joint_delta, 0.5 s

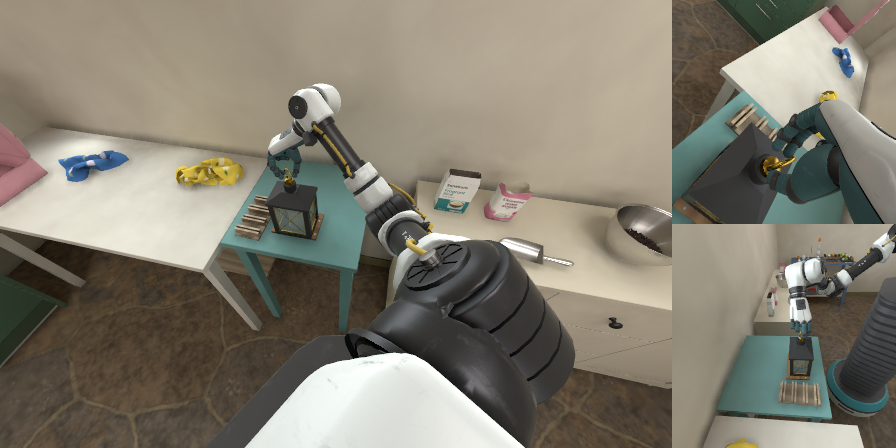R joints 33 37 93 60 -95 -32, 528 -370 250, 0 0 -100, 75 66 0, 20, tips 15 29 125, 24 64 125, 6 65 125, -10 40 66, -22 39 59. Torso joints 442. Base. Head -47 51. Camera 45 -60 719, 43 -45 -78, -73 -69 0

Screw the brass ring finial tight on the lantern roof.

R457485569385540684499t501501499i500500500m500499500r500500500l500500500 B500500500
